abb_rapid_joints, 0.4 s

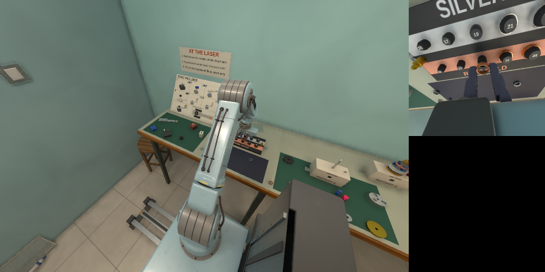R joints 82 43 -10 92 -5 54 -19, 79 -559 50, 0 1 -100, -100 1 0, 21. Torso joints 504. Base. Camera -20 112 648, 36 -64 -68, -87 -49 0
MoveAbsJ [81.9,42.7,-9.6,91.9,-5.3,54.5,-19.3], vmax, fine, tool0;
g_MoveTo 21.0;
Set_torso [504.4];
Set_base [0.0,0.0,0.0];

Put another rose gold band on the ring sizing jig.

MoveAbsJ [82.1,44.4,-9.4,92.3,-4.2,51.9,-19.0], vmax, fine, tool0;
g_MoveTo 0.2;
Set_base [-0.2,0.0,0.0];
